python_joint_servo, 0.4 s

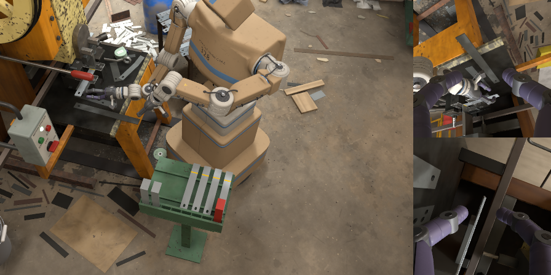R joints 20 3 -22 64 60 -6 -1, 542 -425 32, 74 -67 -8, 26 16 95, 32, tips 0 -25 146, 0 24 147. L joints 99 -3 -82 66 -71 1 -15, 461 -66 175, 13 -46 -88, 99 11 9, 46, tips 0 32 146, 0 -31 147. Torso joints 321. Base. Camera 1111 885 1655, -42 -37 -83, -71 70 5
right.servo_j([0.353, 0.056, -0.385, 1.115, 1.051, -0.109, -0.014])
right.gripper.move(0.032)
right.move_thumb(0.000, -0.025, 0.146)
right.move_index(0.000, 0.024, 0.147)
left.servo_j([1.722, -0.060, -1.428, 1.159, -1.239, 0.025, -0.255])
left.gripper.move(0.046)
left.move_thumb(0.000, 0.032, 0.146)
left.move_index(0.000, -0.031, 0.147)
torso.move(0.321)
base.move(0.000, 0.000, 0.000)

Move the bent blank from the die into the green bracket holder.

right.servo_j([0.403, 0.093, -0.344, 1.030, 0.982, -0.103, 0.029])
right.gripper.move(0.014)
right.move_thumb(0.000, -0.015, 0.146)
right.move_index(0.000, 0.014, 0.147)
left.move_thumb(0.000, 0.032, 0.145)
